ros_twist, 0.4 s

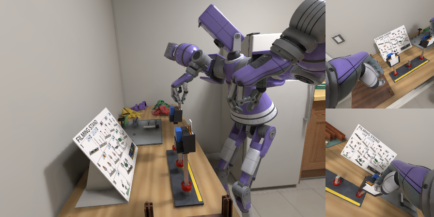R 463 29 1093, 1 -3 -100, 90 -44 2, 0, tips 16 38 125, 24 51 126, 7 51 124, -10 43 56. L 533 452 1160, -13 -22 -97, -86 51 0, 13, tips 15 -33 124, 24 -60 126, 6 -61 125, -10 -40 66. Base. Camera 914 755 1283, -42 -87 -25, -89 45 -6

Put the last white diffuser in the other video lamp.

right_twist: {linear: {x: 0.015, y: -0.006, z: 0.003}, angular: {x: 0.00, y: 0.00, z: 0.00}}
right_gripper: {position: 0.000}
right_thumb: {thumb_x: 0.000, thumb_y: 0.000, thumb_z: 0.000}
right_index: {index_x: 0.000, index_y: 0.000, index_z: 0.000}
right_middle: {middle_x: 0.000, middle_y: 0.000, middle_z: 0.000}
right_ring: {ring_x: 0.000, ring_y: 0.000, ring_z: 0.000}
left_twist: {linear: {x: 0.000, y: 0.000, z: 0.000}, angular: {x: 0.00, y: 0.00, z: 0.00}}
left_gripper: {position: 0.012}
left_thumb: {thumb_x: 0.000, thumb_y: 0.000, thumb_z: 0.000}
left_index: {index_x: 0.000, index_y: 0.000, index_z: 0.000}
left_middle: {middle_x: 0.000, middle_y: 0.000, middle_z: 0.000}
left_ring: {ring_x: 0.000, ring_y: 0.000, ring_z: 0.000}
cmd_vel: {linear: {x: 0.000, y: 0.000}, angular: {z: 0.000}}
